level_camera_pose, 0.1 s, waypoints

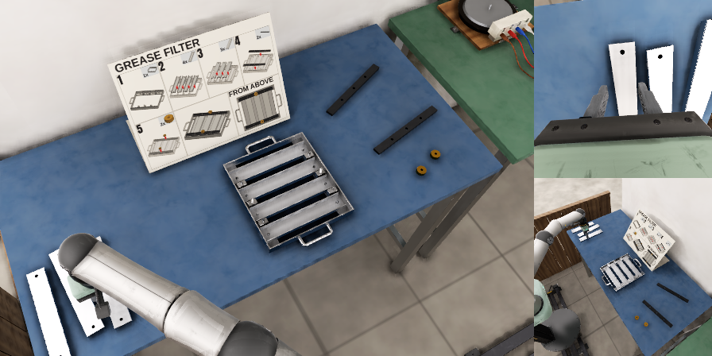R -308 1066 328, 1 100 0, -89 0 -46, 48. Base. Camera 1113, 3 86 51, 100 -3 0
R423766332501600500411500454048 B500500500

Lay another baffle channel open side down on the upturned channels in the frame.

R422768332500600499411500455048
